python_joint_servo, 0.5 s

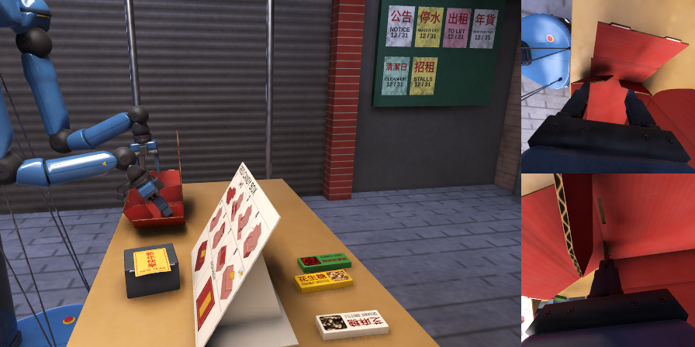R joints -14 -3 99 -7 -64 11, 530 -130 53, 55 2 -84, -7 100 -2, 2. L joints -15 4 111 -2 -110 -74, 453 124 125, 10 0 -99, 99 4 10, 64. Torso joints 721. Base. Camera 607 -1351 502, 19 95 -26, 98 -19 1
right.servo_j([-0.239, -0.049, 1.729, -0.121, -1.114, 0.187])
right.gripper.move(0.002)
left.servo_j([-0.257, 0.065, 1.945, -0.031, -1.914, -1.288])
left.gripper.move(0.064)
torso.move(0.721)
base.move(0.000, 0.000, 0.000)

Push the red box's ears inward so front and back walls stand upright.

right.servo_j([-0.245, -0.051, 1.704, -0.139, -1.099, 0.176])
right.gripper.move(0.000)
left.servo_j([-0.248, 0.078, 1.909, -0.015, -1.917, -1.298])
